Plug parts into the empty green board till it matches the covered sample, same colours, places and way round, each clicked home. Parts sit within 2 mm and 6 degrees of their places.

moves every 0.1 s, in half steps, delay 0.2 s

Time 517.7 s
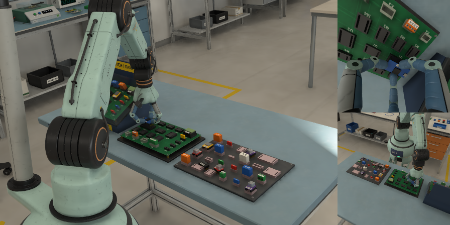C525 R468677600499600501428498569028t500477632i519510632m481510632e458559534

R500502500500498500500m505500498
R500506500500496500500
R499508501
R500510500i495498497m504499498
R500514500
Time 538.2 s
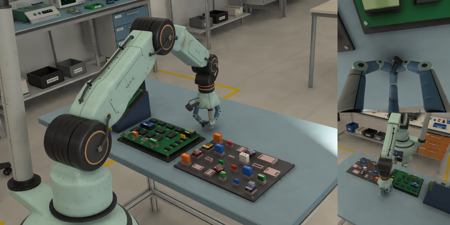C525 R524686600501600505483496598005t500488631i508504630m490505631e485577535

Rt500505497m511496491
hold
R500500500500498500500
hold
hold
R500506500
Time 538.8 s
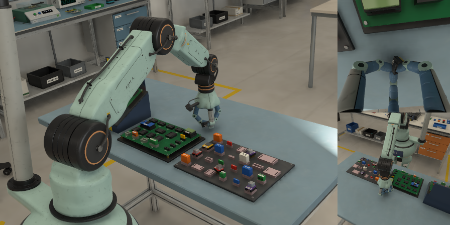C525 R524686600501600505482496598005t500488631i508504630m491505631e485577535

R500512500
R500514500
R500510500
R500508500
R500506500
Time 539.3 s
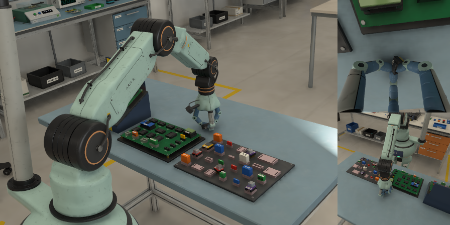C525 R524689600501600505482496598005t500488631i508504630m491505631e485578535

hold
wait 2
Rt500502499i496498498m506498496
Rt500501500i499500500m501500500
Rt500498500i502501500m498501500
Rt500497500i503502500m497502500
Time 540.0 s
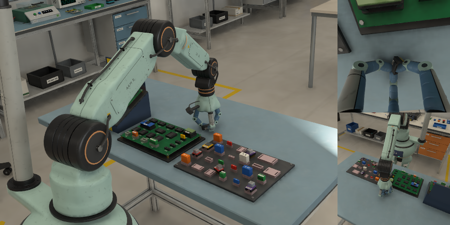C525 R524689600501600505482496598005t500488631i508504630m491505631e485578535

Ri502501500m498501500
Rt500499500
Ri502501501m499501501
R500498500t500499501i503502502m498501501
Rm498502501
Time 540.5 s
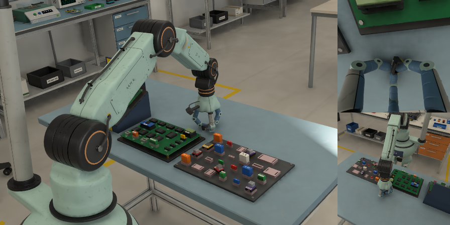C525 R524689600501600505482496598011t500485631i511506630m488506631e485579535

Rt500499501i502502501m499501501
Rt500499501m499501501
Ri501501501
hold
hold
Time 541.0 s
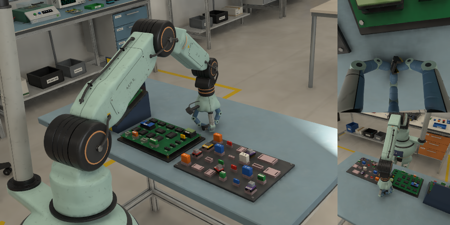C525 R524689600501600505482496598016t500484632i514508632m486508632e485578535

hold
Rt500488500i510506500m490506500
R500498500t500482503i520511508m480512508
R500496500t500481507
R500496500t500486507i513507507
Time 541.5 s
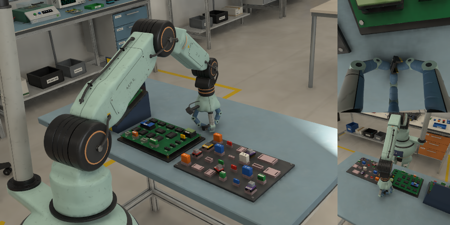C525 R524689600501600505482496598029t500477633i519511633m481511633e485578535

R500494500i510506505m495503503
R499490499i508505503m499501501
R499476499t500494502
R500464500t500501500i500500499
R500456500i497498499
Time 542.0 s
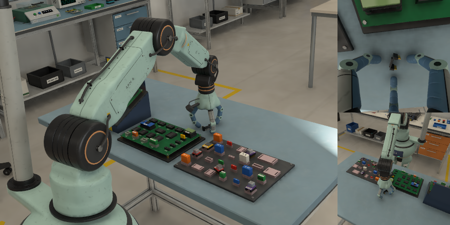C525 R524686600501600505482496598065t500460641i536521642m466520641e485576534

R500456500t500502500
R500462500
R500472500
R500486500
R500494500
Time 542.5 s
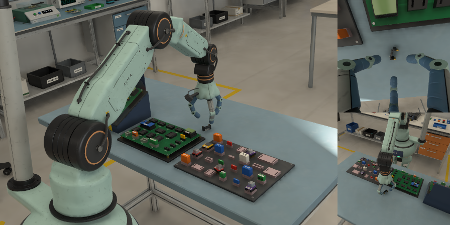C525 R524675600501600505482496598063t500461641i534520641m466520641e483571532

hold
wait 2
Rt500502504i496498502m503498502
hold
Rt500506502m503498502
Rt500512498i496498502m503498502
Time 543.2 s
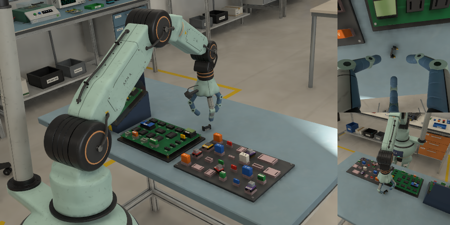C525 R524674600501600505482496598060t500462643i533519642m467519642e483570532

Rt500516495i496498502m504498502
Rt500515494m504498502
Rt500513495i500500502m501499502
Rt500510496m499500502
Rt500509497
